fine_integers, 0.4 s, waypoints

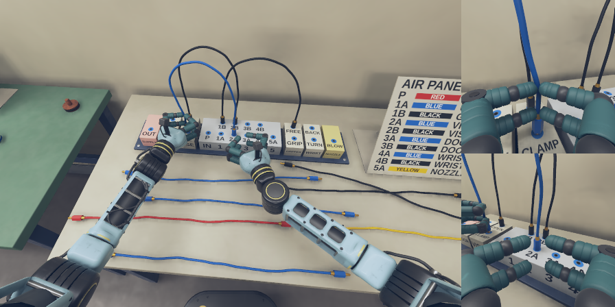R 568 -33 109, 93 34 -8, 35 -94 4, 15, tips 19 -16 109, 19 16 109, -19 16 109, -19 -16 109. L 652 141 114, 94 -34 -3, -34 -94 1, 0, tips 19 8 108, 19 -8 108, -19 -8 109, -19 9 109. Base. Head 0 54. Camera 124 0 644, 58 0 -81, 0 -100 0
56769,-3306,10928,-21273,-4278,-19722,1508,1860,-1560,10908,1857,1568,10923,-1857,1610,10899,-1857,-1605,10917,65214,14082,11405,20680,-3548,19940,33,1854,822,10830,1857,-832,10844,-1857,-824,10860,-1857,907,10897,0,0,0,5,9488

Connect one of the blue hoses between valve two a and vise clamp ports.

56788,-3321,10921,-21268,-4286,-19734,1530,1860,-1545,10898,1857,1558,10932,-1857,1601,10908,-1857,-1596,10926,65094,14148,9270,20707,-3528,19915,0,1857,-774,9292,1857,1448,8306,-1857,1379,8457,-1857,-1384,8342,-5,-7,0,1,9487
